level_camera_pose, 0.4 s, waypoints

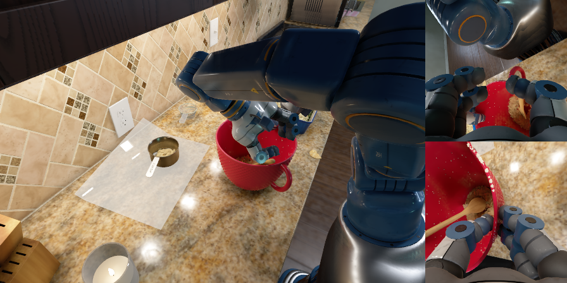R 195 433 582, -51 86 -7, 54 38 75, 1, tips 0 -13 116, 15 11 120, -15 12 120. L 148 341 392, 77 62 -11, -57 62 -53, 24, tips 0 24 108, 15 -23 109, -15 -23 110. Camera 1491, 1 66 75, 100 -1 0
R549608396449586493554538575001t500500500i500500500m500500500 L537585348577562489443562447024t500500500i500500500m500500500

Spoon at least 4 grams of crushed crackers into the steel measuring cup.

R549608396449586493554538575000t500505497i501497498m501496498 L536584350561573469426539445025t500501500m500499500
